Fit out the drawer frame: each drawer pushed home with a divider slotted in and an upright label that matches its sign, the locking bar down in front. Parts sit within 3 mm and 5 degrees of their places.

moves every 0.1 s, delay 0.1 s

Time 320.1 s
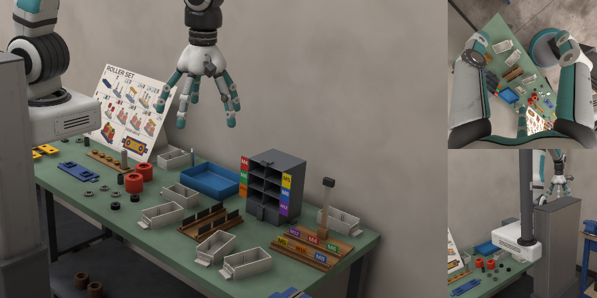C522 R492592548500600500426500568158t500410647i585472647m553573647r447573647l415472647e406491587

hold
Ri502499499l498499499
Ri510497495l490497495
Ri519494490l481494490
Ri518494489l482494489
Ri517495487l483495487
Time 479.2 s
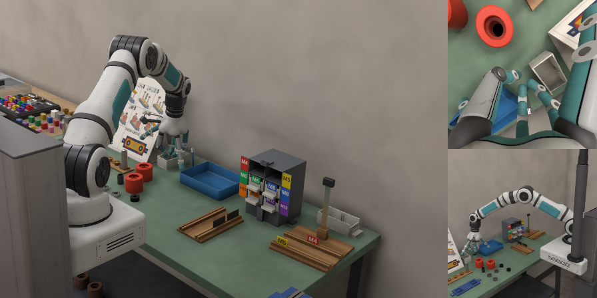C522 R460684703489599512574500568016t500484646i612464629m510513647r491513647l388464630e446577604

R485502525
R491500514501500501500
R496499506
R499499502
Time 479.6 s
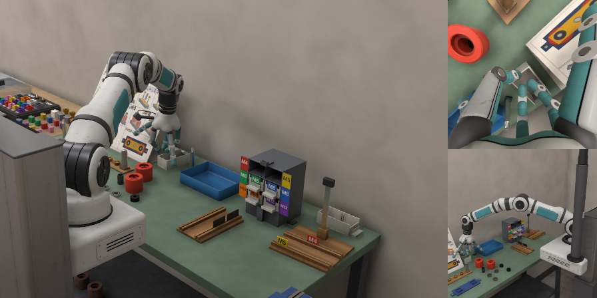C522 R454685713488599512574500568016t500484646i612464629m510513647r491513647l388464630e443589610

hold
R500499499
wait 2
R500498499
hold
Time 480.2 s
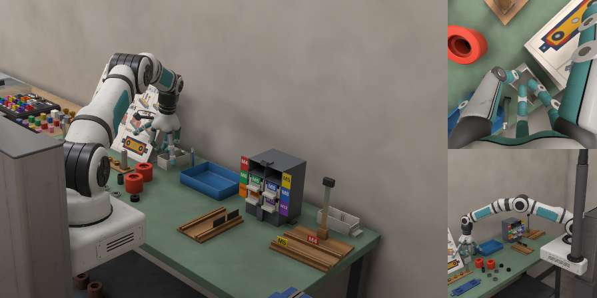C522 R454686714488599512574500568016t500484646i612464629m510513647r491513647l388464630e443590611

hold
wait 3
R500498497
hold
hold
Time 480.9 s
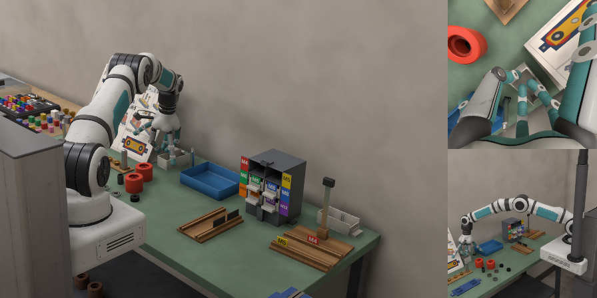C522 R454685714488599512574500568016t500484646i612464629m510513647r491513647l388464630e443590611

hold
R500504498
R499510497500499500500
R499514496500498500500
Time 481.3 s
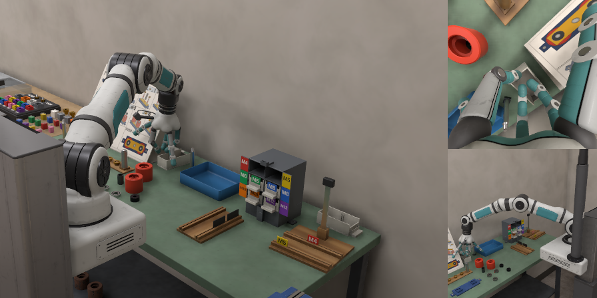C522 R454686714488599512574500568016t500484646i612464629m510513647r491513647l388464630e443590611

R499514496
R500513497
R500510498
R500505498
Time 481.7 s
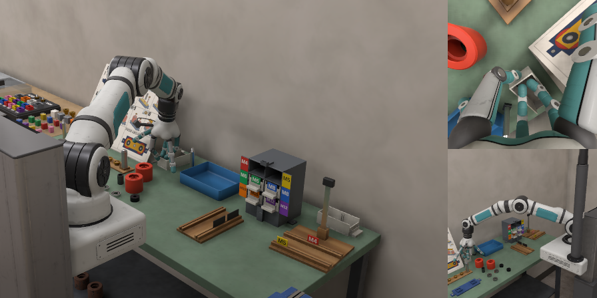C522 R453693713488599512572500569016t500484646i612464629m510513647r491513647l388464630e443593612

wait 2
R500498499
hold
Rt500501500m499498500r501498500l499500499
Rt500505500m497495500r503496500
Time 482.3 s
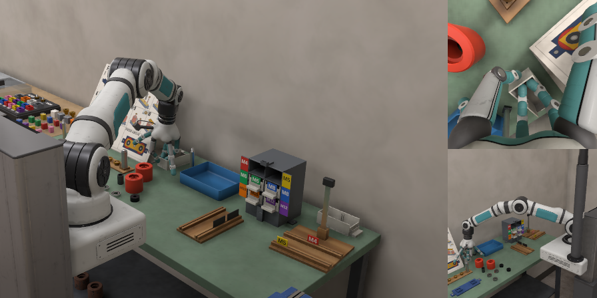C522 R453694713488599512572500569016t500484646i612464629m510513647r491513647l388464630e443594612

Rm496495500r503496500
Rt500505500m496495499r503495499
Rt500505500m496495500r504495499
Rt500505500m495494502r504495500
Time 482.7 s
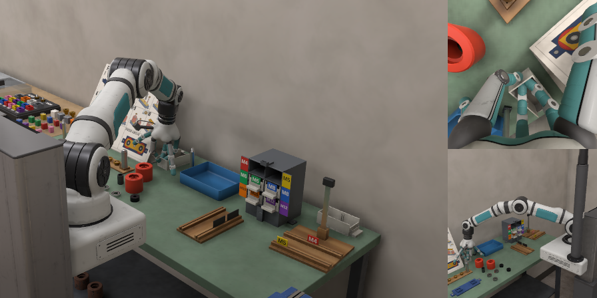C522 R453694713488599512572500569005t500490647i612464629m507508647r493508647l389464631e443594612

R500498498t500500499r505495502
R500496498t500505497m495494494r504496497
R500492499t500514491i497501503m490487487r509489489l501500501
R500486499t500522485i495502505m486483481r513485483l504501503
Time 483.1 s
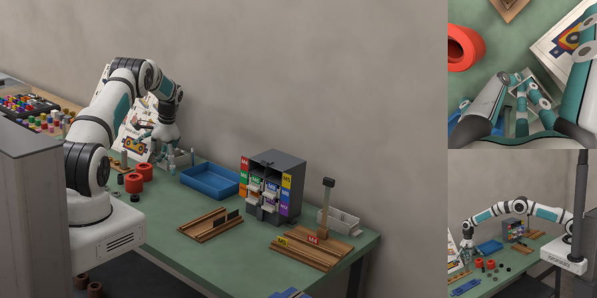C522 R453693713488599512572500569001t500491647i612464629m506505650r494506649l389464631e443593612

R500482498t500522484i494502505m485481481r514483483l507502505
R500485498t500520486i494502505l506502505
R500490499i494502505l506502505
R500494499i494502504l506502504
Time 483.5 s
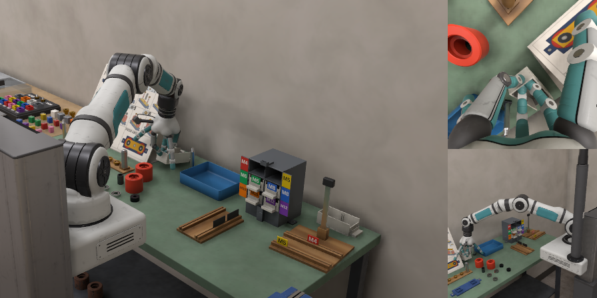C522 R453688713488599512572500569000t500494645i606466635m506507648r494507647l395466636e443590611

Ri494502504l505502504
R500498498t500518487i494502504l504501502
Ri493502504l504501502
hold
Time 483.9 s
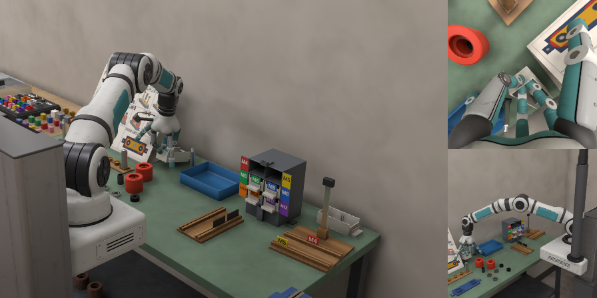C522 R453687713488599512572500569000t500494645i598468640m506507648r494507647l402468641e443590611

Ri494502503l504501502
Ri494502503l505502502
R500498499501500500500
Rr514481484l504501502
